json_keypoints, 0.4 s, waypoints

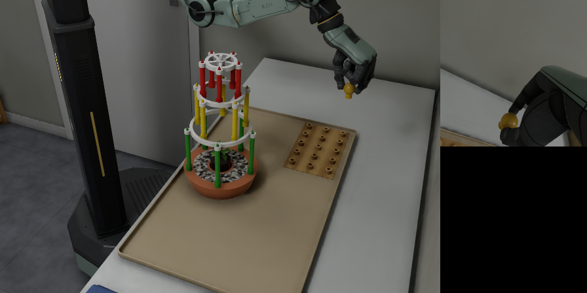R 471 -663 294, 0 0 -100, 51 -86 1, 13, tips 19 32 149, 21 76 150, 8 54 76, -13 51 67. Base. Camera -276 -1494 907, 33 72 -60, 91 -41 0
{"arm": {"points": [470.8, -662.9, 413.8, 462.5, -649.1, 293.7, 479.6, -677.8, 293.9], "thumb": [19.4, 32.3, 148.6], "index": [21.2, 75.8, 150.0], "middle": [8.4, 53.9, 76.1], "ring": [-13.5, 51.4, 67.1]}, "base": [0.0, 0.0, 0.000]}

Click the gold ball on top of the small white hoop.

{"arm": {"points": [510.6, -662.4, 500.2, 505.7, -653.6, 380.2, 516.8, -670.6, 380.2], "thumb": [20.5, 47.7, 144.9], "index": [23.0, 62.4, 146.2], "middle": [8.4, 53.9, 76.0], "ring": [-13.4, 50.5, 67.7]}, "base": [0.0, 0.0, -0.001]}
